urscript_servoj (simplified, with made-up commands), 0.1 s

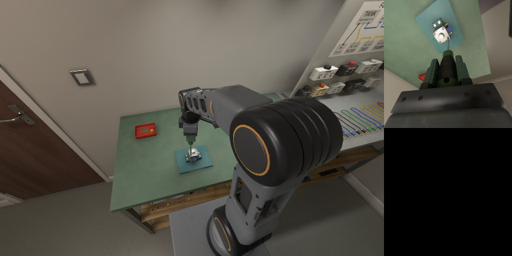R joints -7 2 119 0 59 115, 410 44 233, 0 0 -100, -95 32 0, 31. Torso joints 567. Base. Head -15 47. Camera 17 146 714, 66 -18 -73, -26 -97 0
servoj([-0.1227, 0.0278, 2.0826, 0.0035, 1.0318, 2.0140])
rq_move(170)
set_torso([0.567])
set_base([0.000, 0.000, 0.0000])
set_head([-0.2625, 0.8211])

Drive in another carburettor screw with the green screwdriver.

servoj([-0.1224, 0.0143, 2.0604, 0.0032, 1.0685, 1.8047])
rq_move(190)
